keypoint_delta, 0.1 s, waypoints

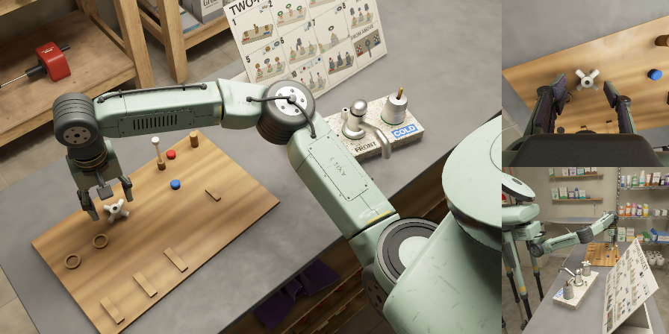R -298 883 576, 0 100 0, 90 0 44, 64. Base. Camera 943, -1 80 60, 100 1 0

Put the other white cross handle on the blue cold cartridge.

R501517500500500500500500500 B500500500
